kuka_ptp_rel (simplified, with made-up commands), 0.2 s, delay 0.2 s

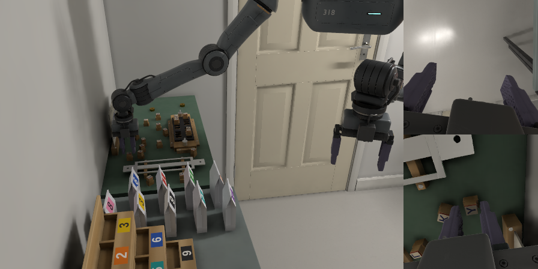R joints 18 32 56 40 -6 -76 -79, 309 -744 48, 0 0 -100, 41 -91 0, 28. L joints 34 -14 -17 78 -3 -115 25, 565 29 291, 0 0 -100, 0 -100 0, 94. Torso joints 670. Base. Camera 1365 -96 773, -83 -27 -48, -30 95 -2

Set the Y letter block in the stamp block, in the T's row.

R: PTP_REL {A1 0.25, A2 0.29, A3 -0.19, A4 -0.93, A5 0.07, A6 0.55, A7 -0.03}
R: GRIP(8.8)
